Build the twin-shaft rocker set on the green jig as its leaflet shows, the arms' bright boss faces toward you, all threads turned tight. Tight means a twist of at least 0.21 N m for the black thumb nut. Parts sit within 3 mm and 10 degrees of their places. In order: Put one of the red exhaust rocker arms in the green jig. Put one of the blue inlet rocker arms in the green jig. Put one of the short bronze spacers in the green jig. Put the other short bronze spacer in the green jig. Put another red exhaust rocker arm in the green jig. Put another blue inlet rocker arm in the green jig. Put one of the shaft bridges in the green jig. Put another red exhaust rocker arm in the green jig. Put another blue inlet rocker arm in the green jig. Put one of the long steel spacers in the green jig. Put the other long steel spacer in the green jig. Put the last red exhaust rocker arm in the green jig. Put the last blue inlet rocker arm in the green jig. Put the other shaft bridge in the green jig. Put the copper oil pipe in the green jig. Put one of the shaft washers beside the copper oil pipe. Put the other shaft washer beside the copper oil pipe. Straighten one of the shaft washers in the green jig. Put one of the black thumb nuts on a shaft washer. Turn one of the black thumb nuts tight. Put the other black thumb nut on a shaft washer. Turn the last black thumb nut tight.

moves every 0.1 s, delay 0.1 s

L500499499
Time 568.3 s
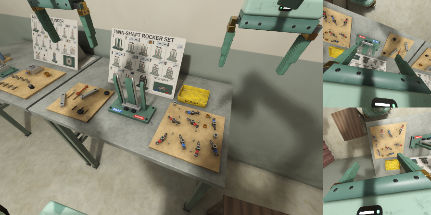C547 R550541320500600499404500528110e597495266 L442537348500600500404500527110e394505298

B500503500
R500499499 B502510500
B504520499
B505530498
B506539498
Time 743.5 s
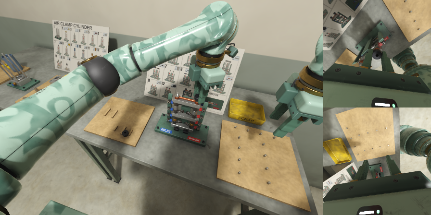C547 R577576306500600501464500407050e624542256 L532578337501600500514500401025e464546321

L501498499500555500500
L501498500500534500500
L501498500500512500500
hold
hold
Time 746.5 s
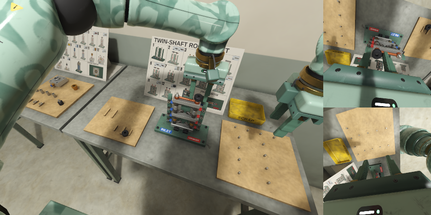C547 R577576306500600501464500407050e624542256 L531578337500600500403500524034e463509316

L500499500500445500500e499500500
L500500499500466500500
L500499499501492500480
L500499499501523500500
L499499499500548500500
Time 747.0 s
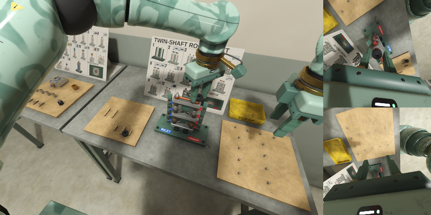C547 R577576306500600500464500407050e624542255 L531578337500600500412500453027e463509315

L499499499499558499500
L499499499499560499500
L499499499500560500500
L500499499500559500500
L500499499500559500500
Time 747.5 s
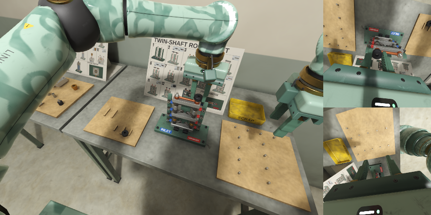C547 R577576306500600500464500407050e624542255 L531578337500600500409500541027e461519319

L500499499500559499500
L500499499500559500500
L500499499500559500500
L500499499500559500500
L500499499500559500500
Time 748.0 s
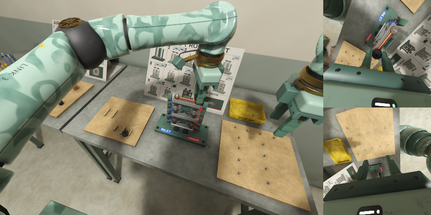C547 R577576306500600500464500407050e624542255 L531578337500600500508500600027e460529321

L500499499500559500500
L500498499499559500500
L500498499499559500500
L500498500500559500500
L501498500500559500500
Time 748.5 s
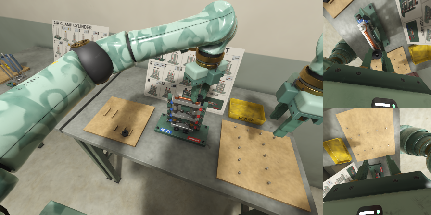C547 R577576306500600500464500407050e624542255 L531578337500600500593500536027e462539322

L501498500500559500500
L501498499500559499500
L501498499500559499500e502506499
L501498499500559499500e500500500
L500498499500559500500e500499500
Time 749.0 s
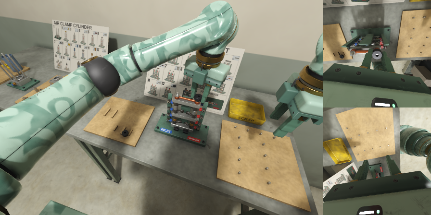C547 R577576306500600500464500407050e624542255 L531579337500600500573500432027e464546320

L500498499500559500500e499499500
L500498499500559500500
L500498499500560500500
L501498499500556500500
L501498499500534500500
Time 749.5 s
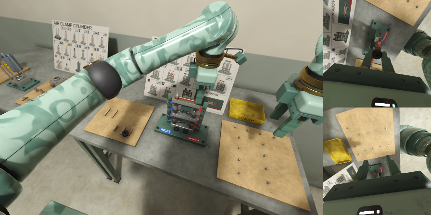C547 R577576306500600500464500407050e624542255 L531579337500600500481500402027e465549320

L501498499500512500500
hold
hold
L500498499500475499510
L500498499500450499507
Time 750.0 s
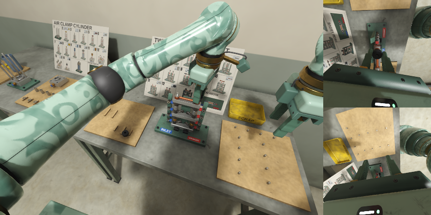C547 R577576306500600500464500407050e624542256 L531579337500600500442500418027e467551319

L500499500500441500500
L500500500500440500500
L499500500500441500500
L499499500499441500500
L500499499500441499500e496485502
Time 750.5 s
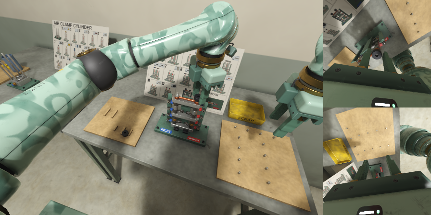C547 R577576306500600500464500407050e624542256 L531579337500600500542500409034e463541321

L499499499500441500500
L499500500500441500500
L499499500500441500500
L499499499500441500500
L499499499500441500500
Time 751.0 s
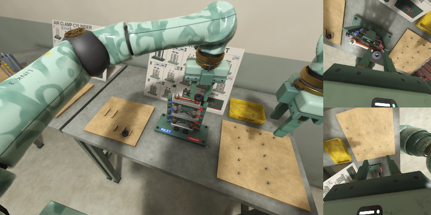C547 R577576306500600500464500407050e624542256 L531578337500600500599500487034e461532322

L500499499500441500500
L500499500500441500500
L499499499500442500500
L499499499500442500500
L500499499500441500500
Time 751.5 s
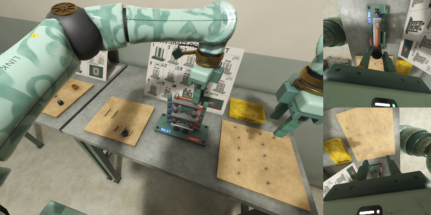C547 R577576306500600500464500407050e624542256 L531578337500600500545500589034e460522320

L500499499500441500500
L499500499500441500500
L499500499500441500500e506478491
L500499500500441500500e506481491
L500498500500441500500e502492496
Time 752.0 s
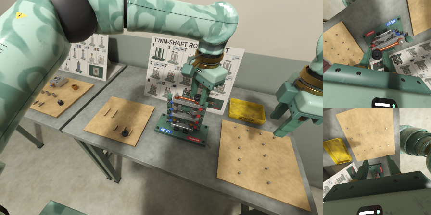C547 R577576306500600500464500407050e624542256 L531579337500600500439500579034e462511317

L500499499500441500500e500498499
L500500499500441500500e500500500
L500500499500441500500e501500500
L500499500500445500500e499502501
L500499500500466500500
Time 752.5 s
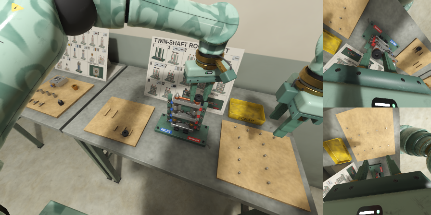C547 R577576306500600500464500407050e624542256 L531579337500600500402500480034e463509316

L499500500500492500481
L500499499500523500500
L499499499500548500500
L499499499500558500500
L499499499500560500500
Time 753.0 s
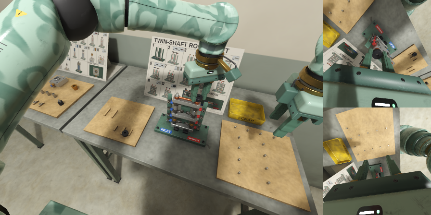C547 R577576306500600500464500407050e624542255 L531579337500600500401500485027e462513317

L499499499500560500500
L499499499500559500500
L500499499500559500500
L500499499499559500500
L500499499499559500500
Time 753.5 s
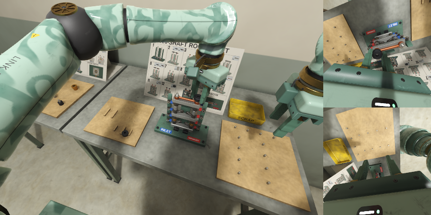C547 R577576306500600500464500407050e624542255 L531579337500600500445500583027e460523321

L500499499500559499500
L500499499500559499500
L500499499500559500500
L500499500500559500500
L500499500500559500500
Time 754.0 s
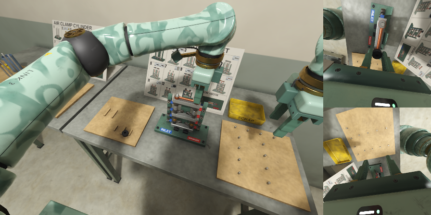C547 R577576306500600500464500407050e624542255 L531579337500600500551500586027e461534322

L500498500500559500500
L500498500500559500500e506520498
L500498500500559500500
L501498500500559500500
L501498500500559499500e504509498
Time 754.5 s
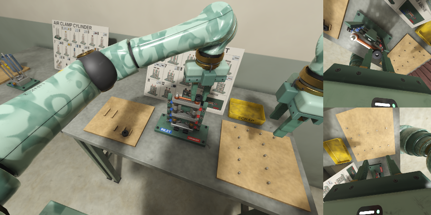C547 R577576306500600500464500407050e624542256 L531579337500600500600500503027e463544321

L501498500500559499500e500503499
L501498500501559500500e500499500
L501498499501559500500e500499500
L501498499500559500500e500499500
L501498499500559500500
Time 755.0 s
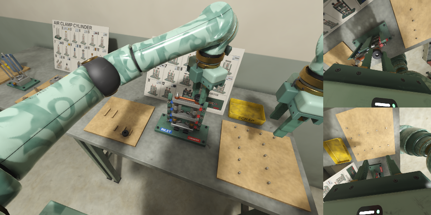C547 R577576306500600500464500407050e624542256 L531579337500600500546500411026e464546321

L501498499500559500500
L501498499500555499500
L501498499500534499500
L501498499500512499500
hold
